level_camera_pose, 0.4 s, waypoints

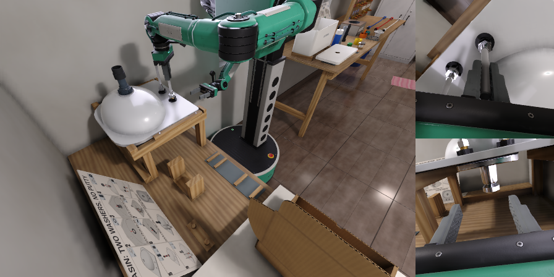R -92 602 968, -70 -13 -70, -71 1 70, 66. L -197 402 807, 0 100 0, -21 0 -98, 11. Base. Camera 751, -3 70 71, 100 5 0
R477651492430487430429501570066 L451600452500600500479500402011 B500500500

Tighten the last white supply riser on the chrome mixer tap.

L451601452500600500552500415022
